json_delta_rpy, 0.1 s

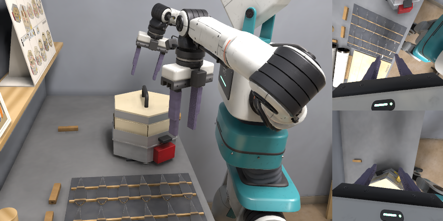R 416 -320 1104, 22 -7 -97, -97 -11 -22, 80. L 279 220 1137, 0 0 -100, -77 -64 0, 53. Base. Camera 342 937 1493, -2 -92 -40, -100 -1 7

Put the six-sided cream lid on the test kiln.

{"right": {"position": {"x": 6.2, "y": -26.4, "z": -5.3}, "rotation": {"roll": 1.2, "pitch": 2.3, "yaw": 0.0}}}
